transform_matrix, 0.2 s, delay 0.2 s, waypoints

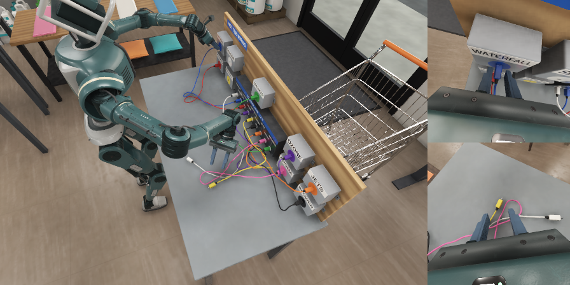R 389 -453 940, -44 -47 -77, -73 69 0, 42. L 637 223 1035, 64 0 -77, 0 -100 0, 26. Base. Camera 190 -927 1824, 20 54 -82, 94 -35 1
right matrix: -0.527 -0.726 -0.441 0.389 -0.556 0.687 -0.467 -0.453 0.643 -0.001 -0.766 0.940; gripper: 0.042
left matrix: 0.769 0.002 0.639 0.637 0.004 -1.000 0.000 0.223 0.639 0.003 -0.769 1.035; gripper: 0.026
base: 0.000 0.000 0.000

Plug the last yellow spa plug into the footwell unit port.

right matrix: -0.522 -0.735 -0.432 0.381 -0.564 0.678 -0.472 -0.462 0.640 -0.003 -0.769 0.899
left matrix: 0.763 -0.011 0.646 0.634 -0.011 -1.000 -0.003 0.224 0.646 -0.005 -0.763 1.037; gripper: 0.032
base: 0.000 0.000 0.001
